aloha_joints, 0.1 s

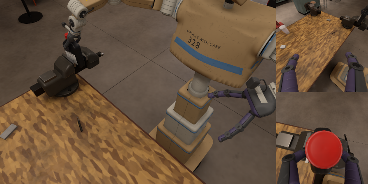R joints 110 57 -127 59 -72 -11 -100, 421 -696 269, 10 -51 -86, -98 -19 0, 50, tips 0 -34 145, 0 33 146. L joints 113 61 -73 115 -70 17 -160, 439 221 499, 48 -55 -68, -75 -66 1, 126, tips 0 75 146, 0 -74 147. Torso joints 672. Camera 817 264 962, -46 -45 -77, -70 72 0
[1.980, 1.058, -1.282, 2.002, -1.230, 0.292, -2.798, 1.00, 0.000, 0.075, 0.146, 0.000, -0.074, 0.147, 1.919, 1.000, -2.223, 1.035, -1.260, -0.196, -1.741, 0.40, 0.000, -0.034, 0.145, 0.000, 0.033, 0.146, 0.672]

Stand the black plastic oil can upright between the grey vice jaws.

[1.981, 1.058, -1.281, 2.005, -1.231, 0.291, -2.796, 1.00, 0.000, 0.075, 0.146, 0.000, -0.074, 0.147, 1.946, 1.044, -2.227, 1.100, -1.241, -0.217, -1.789, 0.28, 0.000, 0.011, 0.123, 0.000, -0.028, 0.107, 0.673]
